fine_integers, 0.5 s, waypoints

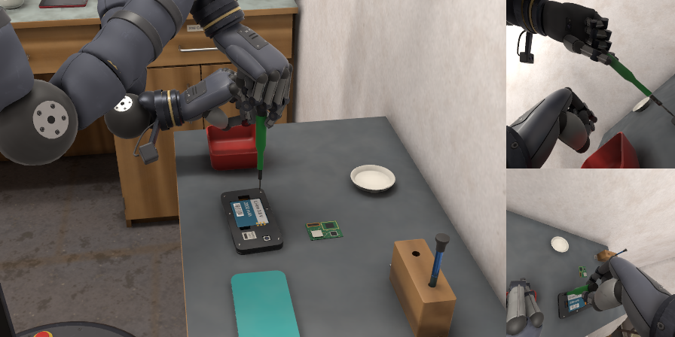R 461 -39 1022, -5 -10 -99, 93 -38 -1, 3, tips 16 34 124, 16 59 125, 6 45 63, -10 43 56, -22 42 50. L 461 76 962, 84 25 -49, -51 3 -86, 0, tips 21 -44 80, 18 -48 125, 6 -43 74, -10 -40 67, -22 -39 60. Base. Camera 509 -868 1489, -6 83 -56, 100 7 -1
46127,-3863,102233,25575,17192,-1501,288,1555,3389,12440,1649,5850,12507,639,4504,6294,-1028,4301,5587,-2207,4212,5038,46053,7621,96224,-16083,14339,-6664,0,2092,-4434,8035,1762,-4791,12461,605,-4336,7432,-1008,-3985,6659,-2232,-3868,5992,0,0,0

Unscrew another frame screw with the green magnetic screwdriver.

46124,-3854,102246,25570,17192,-1506,0,1955,5389,11740,1890,4185,11866,635,4512,6297,-1062,4237,5562,-2136,4118,5125,46044,7616,96227,-16081,14339,-6662,0,2097,-4401,7983,1721,-4731,12423,602,-4318,7481,-1006,-3985,6650,-2205,-3891,6005,111,-6,-2
